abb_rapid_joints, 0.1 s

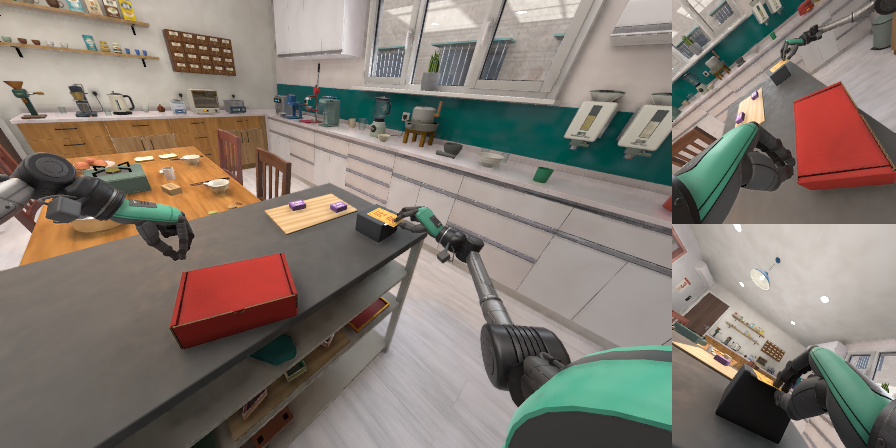R joints 36 35 25 48 113 -58 -93, 636 -529 79, 81 29 -50, 48 14 86, 0, tips 15 40 123, 24 53 126, 6 55 125, -10 40 65, -21 39 59. L joints 82 27 -56 60 96 -79 -45, 619 95 136, -5 -9 -99, -29 96 -7, 0, tips 15 -41 124, 23 -50 125, 6 -50 125, -10 -41 61, -21 -40 55. Torso joints 238. Base. Head -25 25. Camera 143 -39 462, 76 -38 -53, -42 -91 6
T_ROB_R: MoveAbsJ [36.3,34.9,24.6,48.0,112.8,-58.2,-92.7], vmax, fine, tool0;
T_ROB_R: g_MoveTo 0.0;
T_ROB_R: Set_thumb [15.3,39.5,123.0];
T_ROB_R: Set_index [24.0,53.4,125.7];
T_ROB_R: Set_middle [6.4,54.7,125.3];
T_ROB_R: Set_ring [-10.0,40.1,64.7];
T_ROB_R: Set_little [-21.2,39.3,58.6];
T_ROB_L: MoveAbsJ [82.0,27.0,-56.3,60.5,96.3,-79.0,-44.9], vmax, fine, tool0;
T_ROB_L: g_MoveTo 0.0;
T_ROB_L: Set_thumb [15.0,-41.5,124.2];
T_ROB_L: Set_index [23.4,-50.4,125.3];
T_ROB_L: Set_middle [5.9,-50.2,124.9];
T_ROB_L: Set_ring [-10.3,-41.3,61.1];
T_ROB_L: Set_little [-21.3,-40.1,55.3];
Set_torso [238.1];
Set_base [0.0,0.0,0.0];
Set_head [-25.0,25.0];

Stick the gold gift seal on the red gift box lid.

T_ROB_R: MoveAbsJ [36.5,35.0,24.5,47.8,112.7,-58.2,-92.7], vmax, fine, tool0;
T_ROB_R: Set_thumb [17.2,53.8,116.7];
T_ROB_R: Set_index [21.0,40.0,120.6];
T_ROB_R: Set_middle [5.5,43.7,119.7];
T_ROB_R: Set_ring [-10.0,40.1,61.8];
T_ROB_R: Set_little [-20.5,39.3,56.2];
T_ROB_L: MoveAbsJ [82.1,26.9,-56.4,60.4,96.3,-79.0,-44.9], vmax, fine, tool0;
T_ROB_L: Set_thumb [15.4,-45.4,122.6];
T_ROB_L: Set_index [23.3,-48.2,124.3];
T_ROB_L: Set_middle [6.2,-48.8,124.3];
T_ROB_L: Set_ring [-10.5,-41.7,61.0];
T_ROB_L: Set_little [-20.9,-40.1,55.7];
Set_base [0.1,0.1,0.0];
